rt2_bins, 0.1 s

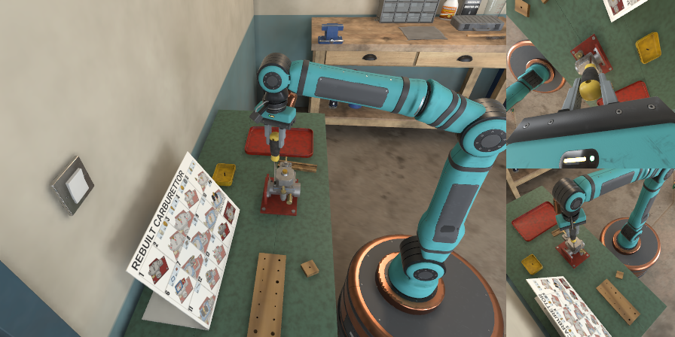R 613 120 289, 0 -1 -100, 100 -6 0, 31. Camera 338 846 871, 33 -67 -66, -91 -41 -4

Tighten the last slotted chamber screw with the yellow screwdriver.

0 128 128 128 129 129 169 205
